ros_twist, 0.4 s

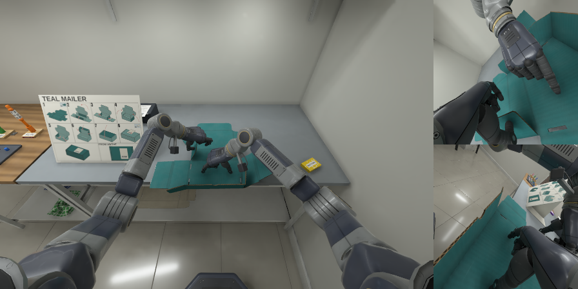R 529 4 812, 8 0 -100, 1 100 0, 74, tips 15 -14 122, 15 106 123, 6 44 74, -10 40 66, -21 39 59. L 639 81 847, 24 -7 -97, -26 96 -13, 30, tips 16 -16 107, 16 -77 108, 6 -44 74, -10 -40 66, -21 -39 60. Base. Camera 112 0 1396, 71 0 -71, 1 -100 0

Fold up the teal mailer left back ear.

right_twist: {linear: {x: 0.000, y: -0.001, z: 0.000}, angular: {x: 0.00, y: 0.00, z: 0.00}}
right_gripper: {position: 0.059}
right_thumb: {thumb_x: 0.001, thumb_y: 0.003, thumb_z: 0.002}
right_index: {index_x: 0.002, index_y: -0.020, index_z: 0.006}
right_middle: {middle_x: 0.000, middle_y: 0.000, middle_z: 0.000}
right_ring: {ring_x: 0.000, ring_y: 0.000, ring_z: 0.000}
right_little: {little_x: 0.000, little_y: 0.000, little_z: 0.000}
left_twist: {linear: {x: -0.003, y: -0.085, z: -0.086}, angular: {x: 0.19, y: 0.06, z: -0.15}}
left_gripper: {position: 0.029}
left_thumb: {thumb_x: 0.000, thumb_y: 0.000, thumb_z: 0.000}
left_index: {index_x: 0.000, index_y: 0.000, index_z: 0.000}
left_middle: {middle_x: 0.000, middle_y: 0.000, middle_z: 0.000}
left_ring: {ring_x: 0.000, ring_y: 0.000, ring_z: 0.000}
left_little: {little_x: 0.000, little_y: 0.000, little_z: 0.000}
cmd_vel: {linear: {x: 0.000, y: 0.000}, angular: {z: 0.000}}
